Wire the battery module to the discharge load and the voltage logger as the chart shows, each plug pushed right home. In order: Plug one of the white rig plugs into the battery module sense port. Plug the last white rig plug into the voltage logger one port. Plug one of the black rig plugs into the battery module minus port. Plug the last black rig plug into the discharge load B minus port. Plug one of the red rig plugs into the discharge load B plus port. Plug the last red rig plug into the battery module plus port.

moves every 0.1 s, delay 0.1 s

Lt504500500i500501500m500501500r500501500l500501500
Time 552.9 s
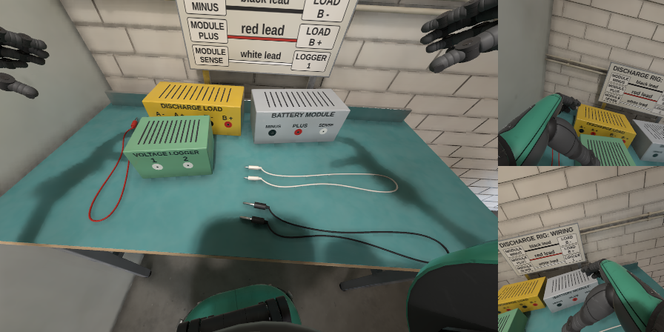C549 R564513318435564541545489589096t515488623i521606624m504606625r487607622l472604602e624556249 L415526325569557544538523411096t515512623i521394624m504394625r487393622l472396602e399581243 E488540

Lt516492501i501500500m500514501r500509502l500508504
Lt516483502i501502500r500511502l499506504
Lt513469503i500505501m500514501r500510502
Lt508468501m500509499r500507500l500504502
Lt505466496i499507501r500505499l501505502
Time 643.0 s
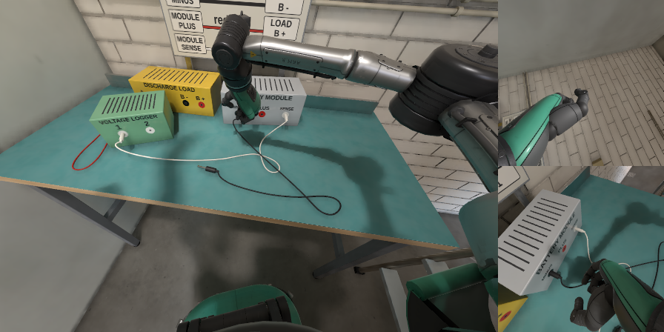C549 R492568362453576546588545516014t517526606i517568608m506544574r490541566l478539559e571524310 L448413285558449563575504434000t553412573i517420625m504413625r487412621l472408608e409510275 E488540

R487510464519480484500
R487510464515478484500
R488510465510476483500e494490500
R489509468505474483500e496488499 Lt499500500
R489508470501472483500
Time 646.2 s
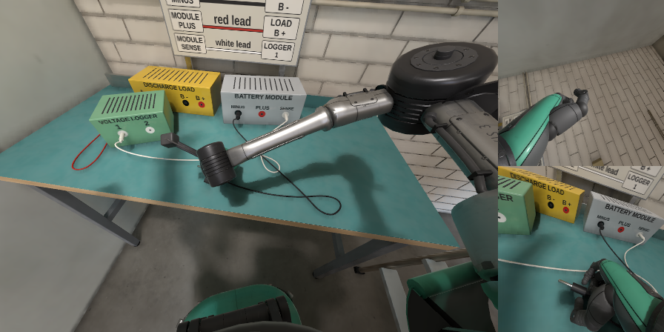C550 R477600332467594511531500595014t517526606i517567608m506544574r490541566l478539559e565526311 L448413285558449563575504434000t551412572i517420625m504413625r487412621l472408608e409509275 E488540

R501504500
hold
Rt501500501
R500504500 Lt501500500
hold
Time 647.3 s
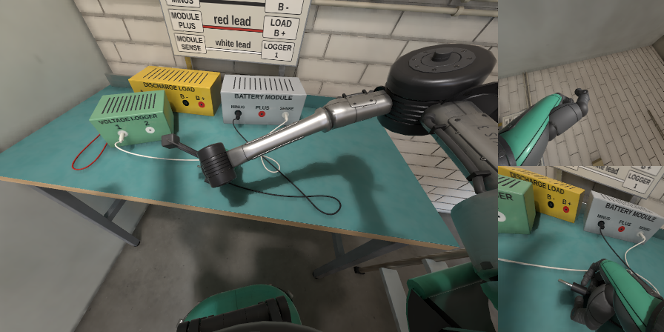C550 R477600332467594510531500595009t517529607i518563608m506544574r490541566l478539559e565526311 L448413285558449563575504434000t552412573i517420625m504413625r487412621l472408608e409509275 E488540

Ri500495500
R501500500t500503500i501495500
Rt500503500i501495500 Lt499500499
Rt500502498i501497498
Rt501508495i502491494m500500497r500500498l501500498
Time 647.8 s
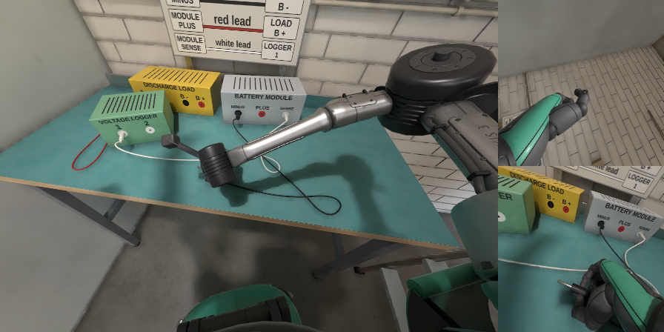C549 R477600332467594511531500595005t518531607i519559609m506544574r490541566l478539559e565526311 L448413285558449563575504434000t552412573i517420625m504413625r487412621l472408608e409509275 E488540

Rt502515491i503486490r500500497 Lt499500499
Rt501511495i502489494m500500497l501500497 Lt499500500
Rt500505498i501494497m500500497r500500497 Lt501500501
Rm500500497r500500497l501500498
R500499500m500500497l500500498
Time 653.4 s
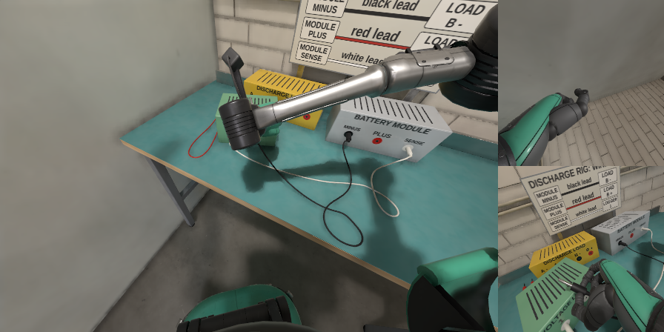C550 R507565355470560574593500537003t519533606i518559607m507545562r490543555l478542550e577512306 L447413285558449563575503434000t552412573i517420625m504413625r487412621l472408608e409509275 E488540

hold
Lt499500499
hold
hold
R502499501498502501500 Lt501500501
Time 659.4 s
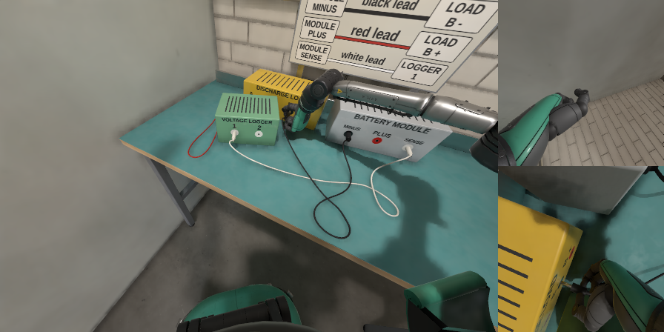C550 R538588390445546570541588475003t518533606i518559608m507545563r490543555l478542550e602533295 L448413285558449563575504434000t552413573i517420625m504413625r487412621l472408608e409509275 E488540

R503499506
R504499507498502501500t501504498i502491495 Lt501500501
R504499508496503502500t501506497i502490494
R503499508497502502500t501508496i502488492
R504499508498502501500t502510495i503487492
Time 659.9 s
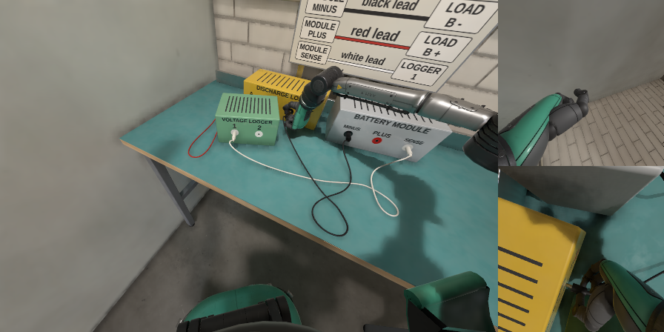C550 R539588392445548569540587471003t517534606i518559607m507545563r490543555l478542550e600534297 L448413285558449563575504434000t552412573i517420625m504413625r487412621l472408608e409509275 E488540

R505499509t503512494i503486491
R506499510t504513494i504484491
R506500511
R506500510
R506499508
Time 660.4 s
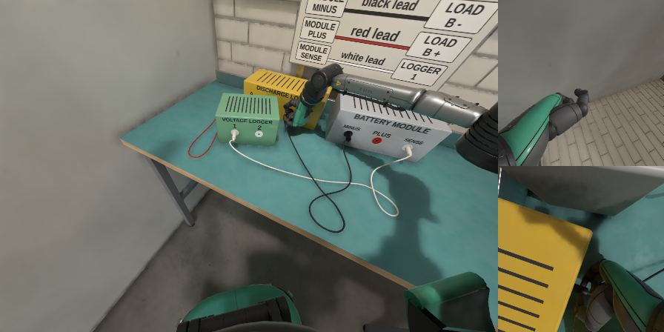C550 R540588395446549569538587469002t516534605i518558607m507545563r490543555l478542550e598534299 L448412285558449563575504434000t552412573i517420625m504413625r487412621l472408608e409509275 E488540

R506499508
hold
Rt503513492i503485491
hold
hold
hold
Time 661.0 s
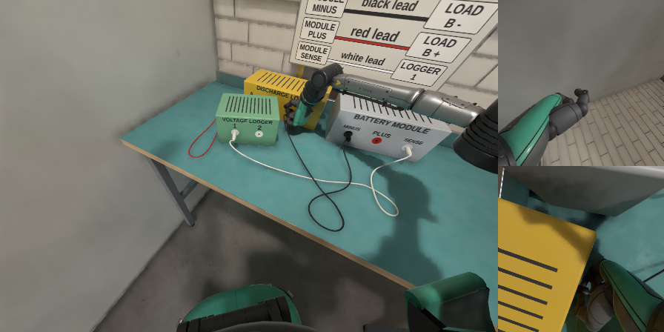C549 R540588396446549569538587469002t515535604i519559607m507545563r490543555l478542550e598534299 L447412285558449563575504434000t552412573i517420625m504413625r487412621l472408608e409509275 E488540

R502500501503498499500 Lt499500499
R500501496506496498500
R500501496
Lt499500499
Lt499500500
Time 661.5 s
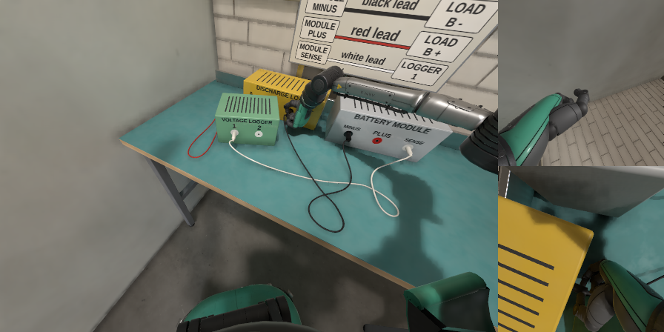C550 R540588394445546570541588475002t517535605i520559607m507545563r490543555l478542550e600534297 L448413285558449563575504434000t551412572i517420625m504413625r487412621l472408608e409509275 E488540

R500500498 Lt501500501
Rt501510495i501488494
R501500499t500504498i500496498
R501500500500500499500t500499500i501500500
Rt500499500i501501500 Lt501500500
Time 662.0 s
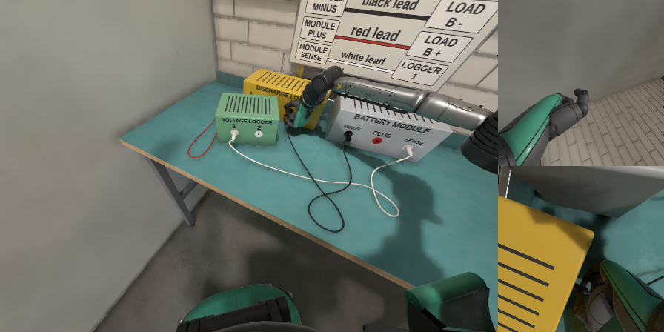C550 R540588395445546569541588475003t517534606i518559608m507545563r490543555l478542550e599534297 L448413285558449563575504434000t552412573i517420625m504413625r487412621l472408608e409509275 E488540

Rt501498500i501501499
Rt500497500i500502499
Rt500494501i499506500m500499502r500499501l500499501
R501499499t499493500i498507500m500499505r500499502l500499503
R501498497t500495500m500498507r500499505l501498506 Lt499500500
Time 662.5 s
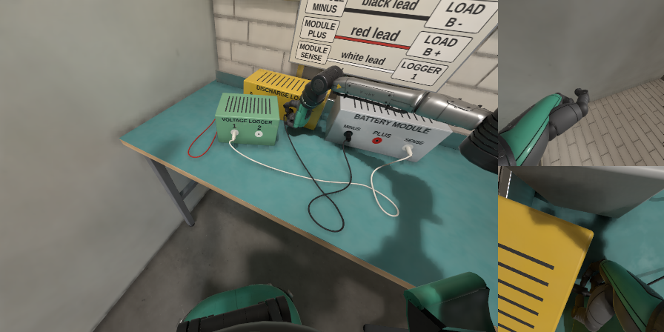C550 R540588394445547569542587475010t517529606i519564607m507544564r490542556l478541551e600534297 L448413285558449563575504434000t553412573i517420625m504413625r487412621l472408608e409509275 E488540

R502496495t500499500i499502500m500499507r500499504l500500505
R503494492m500500506r500499506l500499502
R505491490m500501504r500499505l500500502
R505488488r500499505
R503485486r500500502
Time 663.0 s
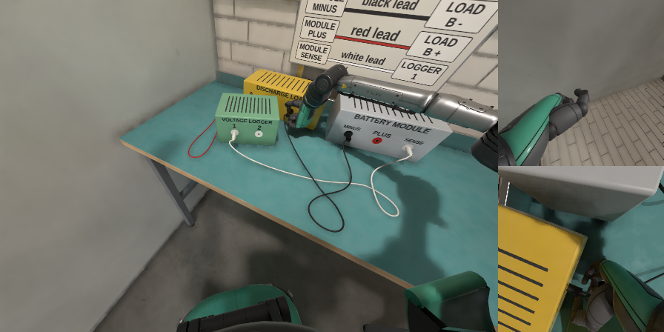C550 R542585391445546570542587475014t517526606i518568607m507544573r490541564l478540556e604533294 L448413285558449563575504434000t552412573i517420625m504413625r487412621l472408608e409509275 E488540

R500484484m500500501r500500502l501500502 Lt499500499
R497486482501499500500r500500501e510492490
R495487481
R493489483l500500501
R493492486500499500500 Lt501500501
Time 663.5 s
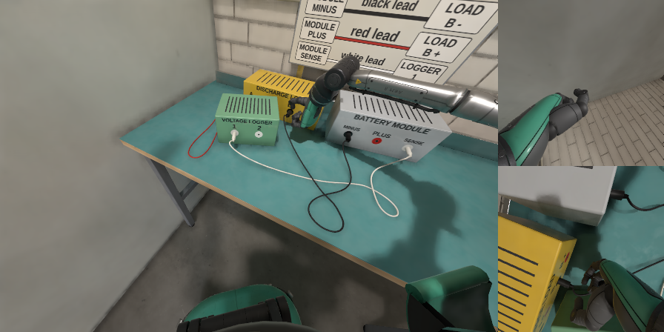C549 R541578381445546570542587476014t517526606i518568607m507544574r490540566l479540559e609530289 L448413285558449563575504434000t551412572i517420625m504413625r487412621l472408608e409509275 E488540

R495495490
R498497494
R499498497
Lt501500500
hold
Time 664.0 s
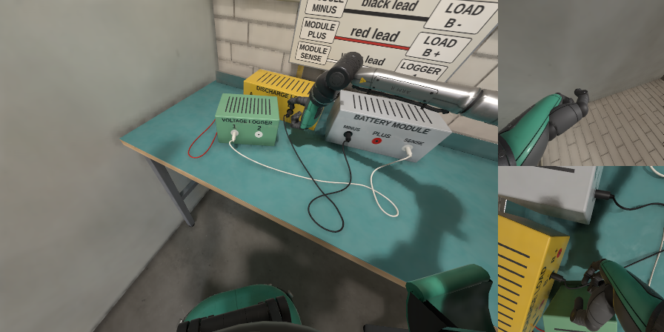C549 R539576378444546569543587476014t517526606i518568607m507544574r490540566l478540559e610530288 L448413285558449563575504434000t552412573i517420625m504413625r487412621l472408608e409509275 E488540

hold
E492500
E468498
Lt499500500 E435497
E403495
E385495
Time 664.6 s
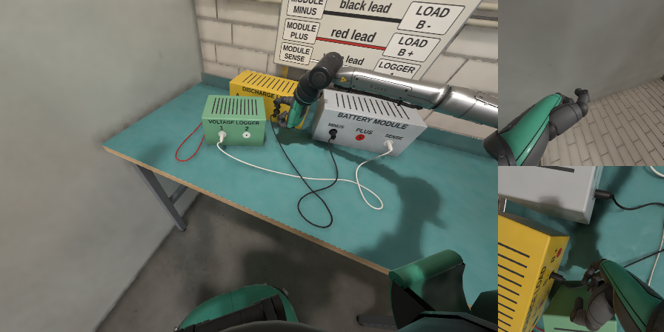C549 R515576382434546560546587484014t517526606i518568607m507544574r490540566l478540559e599530305 L440413276548449572584504447000t553412573i517420625m504413625r487412621l472408608e403510259 E479539

E386495
Lt499500500 E405496
E439497
hold
Lt499500499
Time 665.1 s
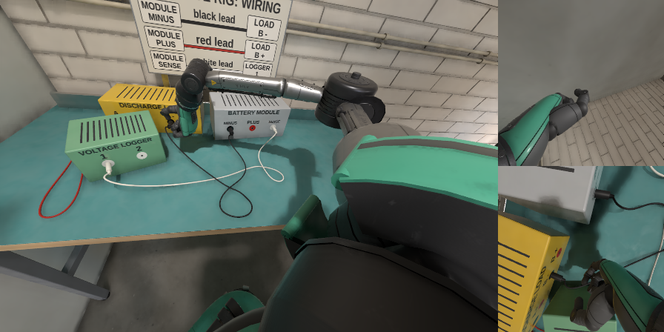C544 R440577370413546520548587508014t517526606i518568607m507544574r490540566l478540559e551531343 L425414240507449586600504494000t551413573i517420625m504413625r487412621l472408608e401511208 E450538

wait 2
Lt501500501
Lt502500501
R500499500
R501495501
R502490502501501498500
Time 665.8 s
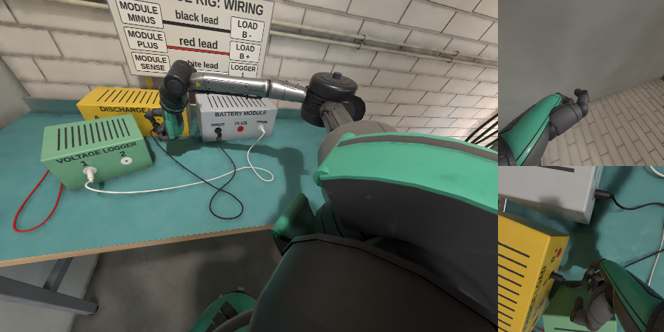C544 R437577368413546518548587509014t517526606i518568607m507544574r490540566l478540559e549531344 L425415239505449586600504496000t552413573i517420625m504413625r487412621l472408608e402511206 E448538

R506483504502503495500
R510478507503504493500
R515476510503506490500
R518476513504508487500
R520478516505509486500
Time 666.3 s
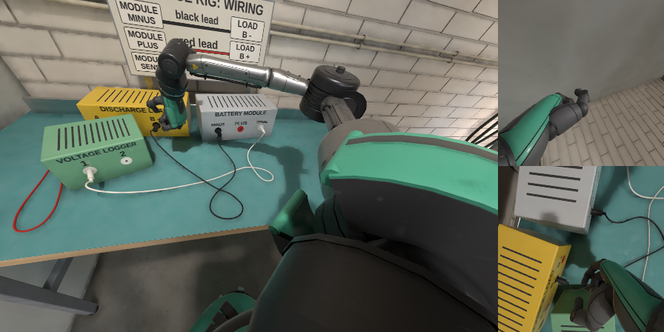C544 R443567372421555526559580508014t517526606i518568607m507544574r490540566l478540559e546527344 L425414239505449586600504496000t553413573i517420625m504413625r487412621l472408608e402511206 E448538

R522482517506509486500
R525485518507509486500
R526486519508509486500 Lt499500500
R528487520509509486500e498490499
R530490521509508486500
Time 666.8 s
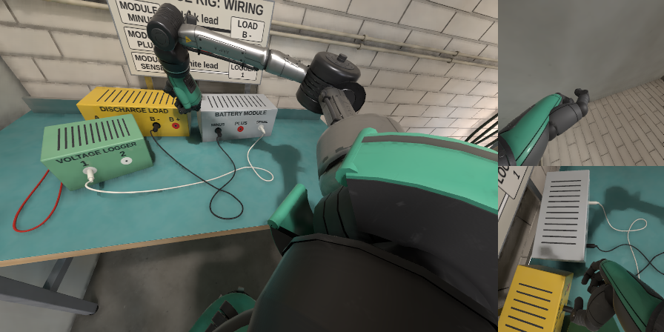C544 R455559381440568543577564506014t517526606i518568607m507544574r490540566l478540559e544523344 L425415239505449586600504496000t552413573i517420625m504413625r487412621l472408608e402511206 E448538

R532492523510507487500
R534496524512507488500 Lt499500499
R536497525514506490500
R536497525514504492500 Lt499500499
R533497522513502493500
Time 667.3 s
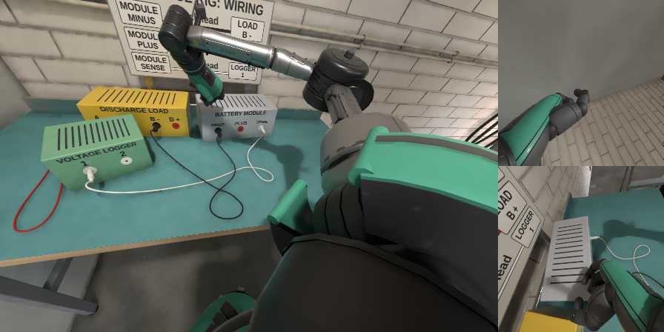C544 R476555396464567565591542507014t517526606i518568607m507544574r490540566l478540559e551523343 L425415239505449586600504496000t551412572i517420625m504413625r487412621l472408608e402511206 E448538

R528498518512501494500 Lt501500501
R520499513509500496500 Lt502500501
R512499508506500498500
R506499504
hold
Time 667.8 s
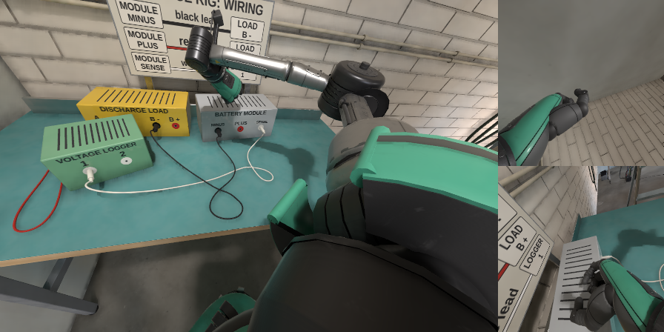C544 R488554404470558576594533512014t517526606i518568607m507544574r490540566l478540559e557525342 L425415239505449586600504496000t552413573i517420625m504413625r487412621l472408608e402511206 E448538

hold
hold
B501501502
B505502511
B510505524
B515508536
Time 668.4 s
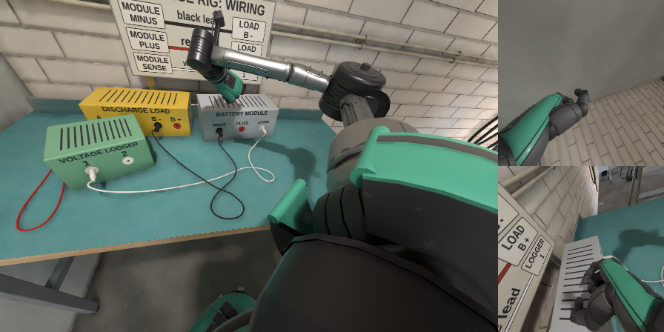C544 R488554404470558576593534512014t517526606i518568607m507544574r490540566l478540559e554525342 L426414239505449586600504496000t553413573i517420625m504413625r487412621l472408608e400511205 E448538

B520511547
Lt499500500 B524513558
B527515566
B529516571
B531517575
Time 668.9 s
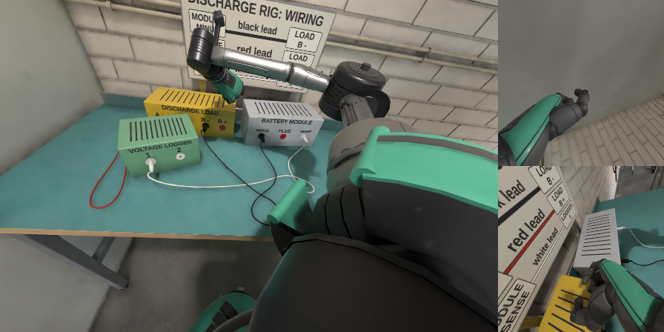C544 R488554404470558576594533512014t517526606i518568607m507544574r490540566l478540559e552525343 L425414239505449586600504496000t552413573i517420625m504413625r487412621l472408608e400511203 E448538

Lt499500499 B531518576
B530518574
Lt499500499 B529516570
B527514564
Lt501500501 B523513555
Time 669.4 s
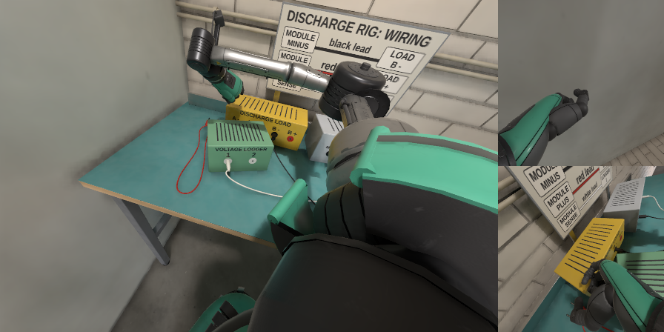C544 R488554404470558576594533512014t517526606i518568607m507544574r490540566l478540559e553525343 L425415239505449586600503496000t551412572i517420625m504413625r487412621l472408608e401511204 E448538

B518510545
Lt502500501 B513507533
B508504520
hold
hold
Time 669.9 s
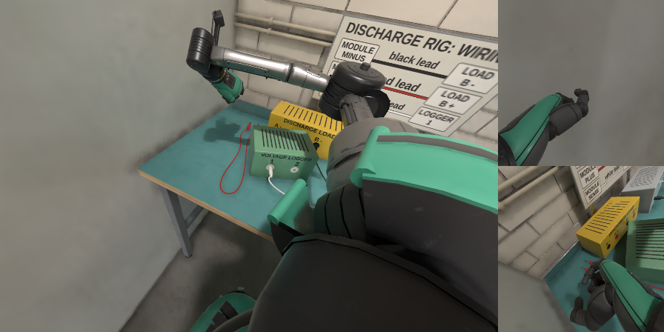C544 R488554404470558576594533512014t517526606i518568607m507544574r490540566l478540559e558525342 L425415238505449586600503496000t552413573i517420625m504413625r487412621l472408608e403511206 E448538

hold
hold
hold
hold
hold
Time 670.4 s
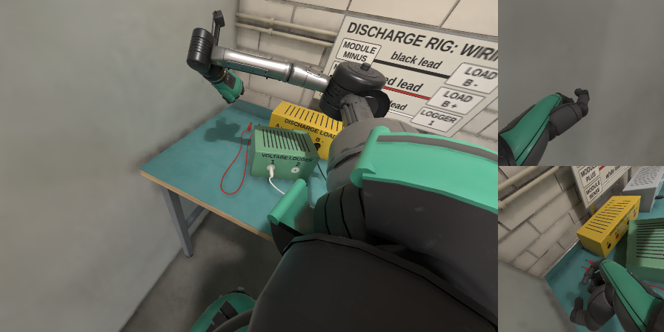C544 R488554404470558576594533512014t517526606i518568607m507544574r490540566l478540559e557525342 L425415239505449586600504496000t553413573i517420625m504413625r487412621l472408608e402511206 E448538

Lt499500500
hold
hold
R503503501
R506507504500501499500
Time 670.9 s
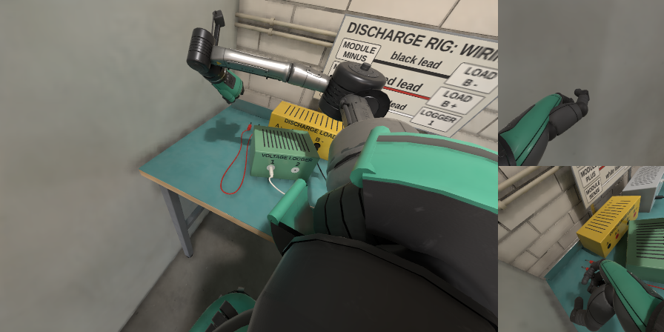C544 R488554404470558576594533512014t517526606i518568607m507544574r490540566l478540559e558525342 L425415239505449586600504496000t552413573i517420625m504413625r487412621l472408608e402511206 E448538

R512513507498503497500 Lt499500499
R517519510495504496500
R522525514491506494500 Lt499500499
R526529518487507492500
R526529519482509490500 Lt501500501
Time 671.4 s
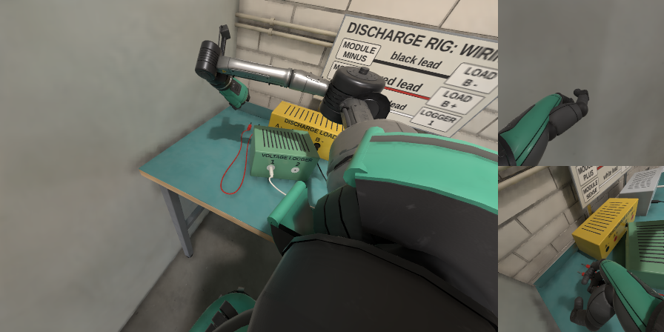C544 R497565410480567571596526501014t517526606i518568607m507544574r490540566l478540559e557528342 L425415239505449586600504496000t551413572i517420625m504413625r487412621l472408608e402511206 E448538

R525528519478511489500
R521527517478510489500
R517527514479509491500 Lt501499500
R513525511484507493500
R509522509489505495500 Lt501500500
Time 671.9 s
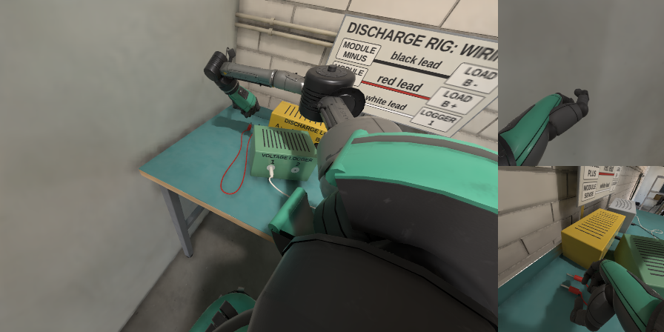C544 R509581417504591541597505478014t517526606i518568607m507544574r490540566l478540559e540530345 L425415239505449586600504497000t552412573i517420625m504413625r487412621l472408608e402511206 E448538

R506517507494503497500
R503513505
R502508503
R501503502
Lt499500500
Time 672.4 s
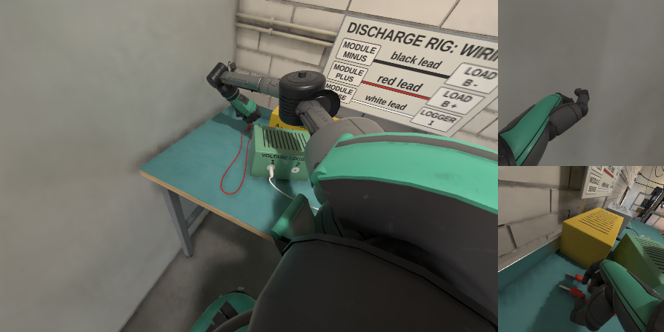C544 R512589420509594533597500475014t517526606i518568607m507544574r490540566l478540559e534533345 L425415239505449586600504496000t553412573i517420625m504413625r487412621l472408608e402511206 E448538

R500500500
hold
hold
R501503499
R502507498499499500500
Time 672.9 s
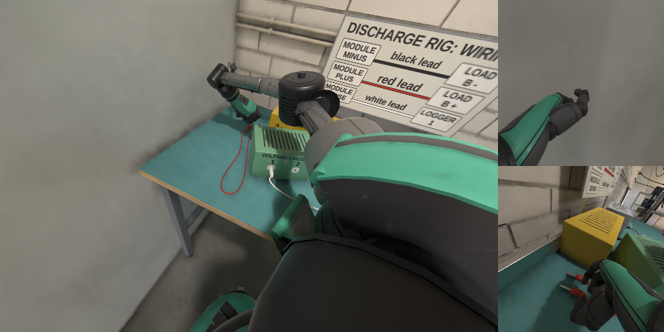C544 R512590420509594534597500475014t517526606i518568607m507544574r490540566l478540559e534533345 L425415239505449586600504496000t552412573i517420625m504413625r487412621l472408608e402511206 E448538

R503512498499498500500 Lt499500499
R504515498500498501500
R503515498500498501500
R502512499 Lt501500501
R499510500
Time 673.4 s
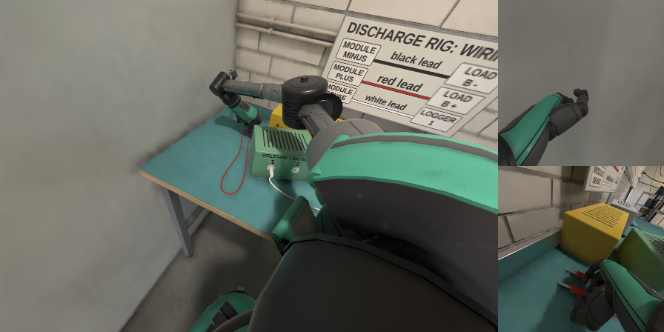C544 R513597419507594533597500478014t517526606i518568607m507544574r490540566l478540559e537535345 L425415239505449586600504496000t551412572i517420625m504413625r487412621l472408608e402511206 E448538

R498509500
R497507500
R496505501 Lt501500500
R496504501
R497504500
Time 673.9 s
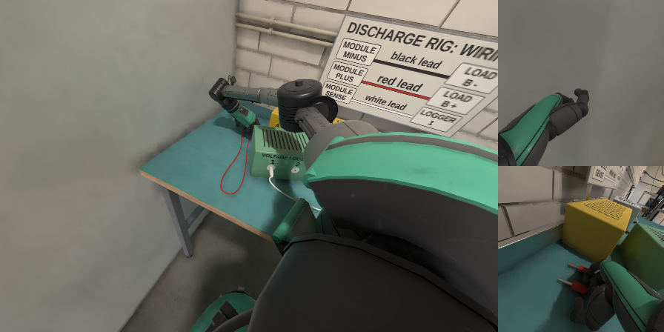C544 R512601419507594533597500478014t517526606i518568607m507544574r490540566l478540559e534537345 L425415239505449586600504496000t552412573i517420625m504413625r487412621l472408608e402511206 E448538

R498503500
R499502500
Lt499500500
hold
Rt500499501
hold
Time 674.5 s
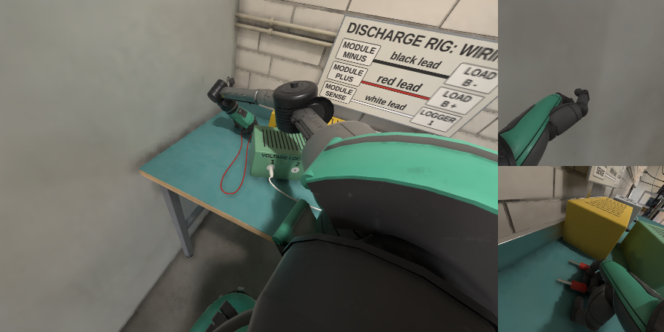C544 R511602419507594533597501478013t518527606i518568607m507544574r490540566l478540559e533538345 L425415239505449586600504496000t552412573i517420625m504413625r487412621l472408608e402511206 E448538

Rt500502501i500498501
R500500502t500504501i500496501
R501500503i500495500 Lt499500499
R501500502t500504500i500495500
Ri501495500 Lt499500499
Ri501495500
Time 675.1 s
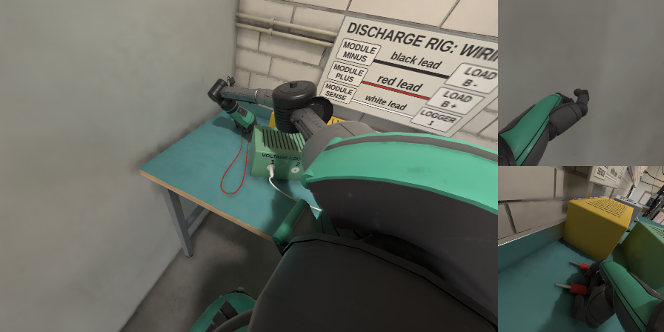C544 R511602420507594533597501478006t517531607i518562608m507544574r490540566l478540559e532538344 L425415239505449586600504496000t551412572i517420625m504413625r487412621l472408608e402511206 E448538

Rt500502500i501495500 Lt501500501
Rt500501499i500497498
Rt501508496i501492495m500500497r500500497l501500498
Rt502515492i503486491
Rt501512494i502489494m500500497r500500497l501500497 Lt501500500
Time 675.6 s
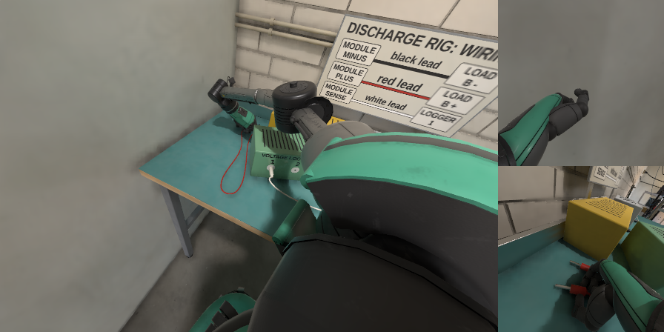C544 R511602420507594533597500478003t518533606i518558607m507544572r490540564l479540558e532538344 L425415239505449586600504496000t552412573i517420625m504413625r487412621l472408608e402511206 E448538

Rt501508497i502492497m500500497r500500497
Ri501493497m500500497r500500497l500500498
R500499500m500500497r500500497l500500498
Rm500500497r500500497l500500498
R500498500 Lt499500500
